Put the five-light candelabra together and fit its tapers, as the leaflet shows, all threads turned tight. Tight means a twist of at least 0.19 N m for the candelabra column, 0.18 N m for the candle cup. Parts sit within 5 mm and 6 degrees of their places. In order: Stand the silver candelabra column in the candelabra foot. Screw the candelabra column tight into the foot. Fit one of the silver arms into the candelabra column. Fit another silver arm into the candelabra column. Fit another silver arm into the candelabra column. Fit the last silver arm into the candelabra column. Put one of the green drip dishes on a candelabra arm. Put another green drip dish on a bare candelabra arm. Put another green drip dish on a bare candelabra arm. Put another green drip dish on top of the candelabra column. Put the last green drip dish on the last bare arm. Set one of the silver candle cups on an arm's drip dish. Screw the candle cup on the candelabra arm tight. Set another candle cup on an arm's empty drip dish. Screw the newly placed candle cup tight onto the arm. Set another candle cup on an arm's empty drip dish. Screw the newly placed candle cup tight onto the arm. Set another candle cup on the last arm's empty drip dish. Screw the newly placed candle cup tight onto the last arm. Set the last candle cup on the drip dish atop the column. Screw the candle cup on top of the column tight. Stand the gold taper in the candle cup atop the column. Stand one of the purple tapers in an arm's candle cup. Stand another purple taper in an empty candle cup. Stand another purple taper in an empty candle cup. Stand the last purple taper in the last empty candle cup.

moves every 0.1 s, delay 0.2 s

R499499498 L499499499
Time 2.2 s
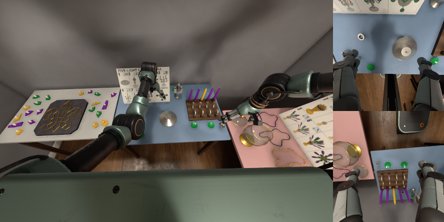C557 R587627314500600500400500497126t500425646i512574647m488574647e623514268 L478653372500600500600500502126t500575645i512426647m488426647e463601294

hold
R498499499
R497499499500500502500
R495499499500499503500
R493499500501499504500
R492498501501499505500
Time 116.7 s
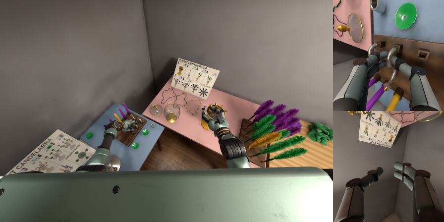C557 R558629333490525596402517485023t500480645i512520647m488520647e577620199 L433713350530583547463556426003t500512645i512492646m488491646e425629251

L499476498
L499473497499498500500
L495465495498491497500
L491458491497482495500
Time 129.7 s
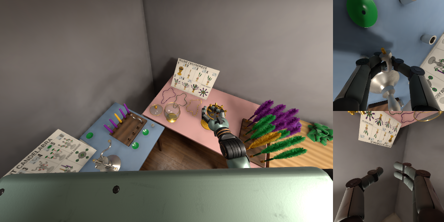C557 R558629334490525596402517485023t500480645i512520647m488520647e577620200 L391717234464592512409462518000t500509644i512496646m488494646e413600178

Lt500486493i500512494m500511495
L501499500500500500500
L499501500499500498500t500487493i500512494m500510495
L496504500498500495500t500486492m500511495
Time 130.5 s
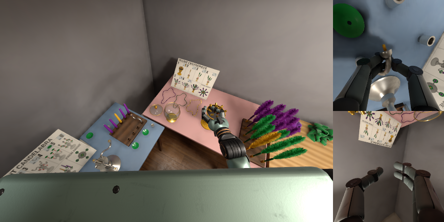C557 R558629334490525596402517485023t500480645i512520647m488520647e577620199 L387719233469595509409468525000t500503642i512499645m488499644e407600181

L495507500497500490500t500495498
L495508500497500490500m500504498
L496508500497500490500
L497508500497500490500
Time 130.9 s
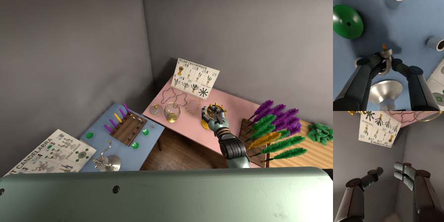C557 R558629334490525596402517485023t500480645i512520647m488520647e577620199 L384723232485599504405484526000t500505643i512498645m488498645e399600187

L497507500497500491500t500494497
L498506501497500492500
L499503501499500495500
L500501500500500498500
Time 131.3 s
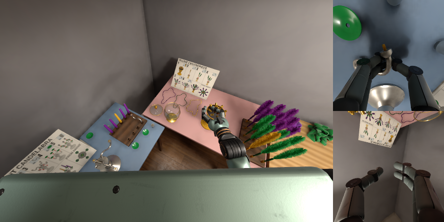C557 R558629334490525596402517485023t500480645i512520647m488520647e577620199 L383727232496600501404496526000t500505643i512498645m488498645e396601190

Lm500505498
hold
hold
hold
L501499501t500493497i500506498
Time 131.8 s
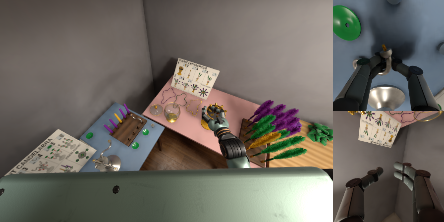C557 R558629334490525596402517485023t500480645i512520647m488520647e577620199 L383727232500600500404500526000t500505643i512498645m488498645e396602192

hold
L501499501t500492497i500507497
Lt500492496i500508496m500506497
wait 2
Lt500494497i500506497m500504498
L500499499t500501500i500498500m500497500
Lt500512502i500487501m500487502
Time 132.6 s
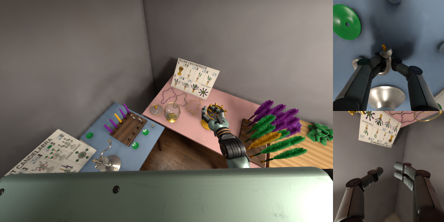C557 R558629334490525596402517485023t500480645i512520647m488520647e577620199 L383727233500600500404500526000t500504643i512499645m488498645e396602192

L500499499t500518502i500483501m500482502
L500499499i500483501
Lm500491500
L500500498i500495500
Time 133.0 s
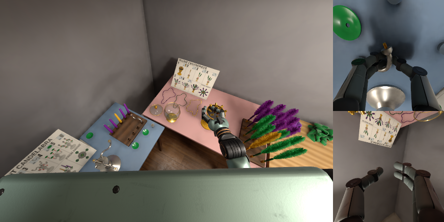C557 R558629334490525596402517485023t500480645i512520647m488520647e577620199 L383727232500600500404500526015t500517645i512486646m488485647e396602192

hold
hold
hold
L501491500
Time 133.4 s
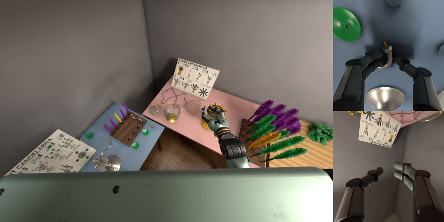C557 R558629334490525596402517485023t500480645i512520647m488520647e577620199 L383727232500600500404500526026t500522645i512479647m488479647e396601192

L501483500500499500500
L502478500500493499500
L504477501501484499500
L510481501501470498500
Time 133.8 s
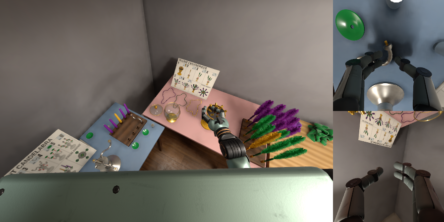C557 R558629334490525596402517485023t500480645i512520647m488520647e577620199 L383722232500600500403500523026t500522645i512479647m488479647e391596190

L515487501501458497500
L517490502501452496500
L516492502501452496500
L512496501501459497500
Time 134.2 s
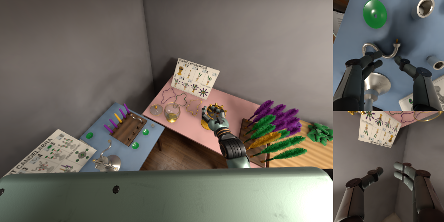C557 R558629334490525596402517485023t500480645i512520647m488520647e577620199 L388716232502600502403503478026t500522645i512479647m488479647e389591189

L509500501500467497500
L505502501500478498500
L502501501500488499500
L501500501500494500500
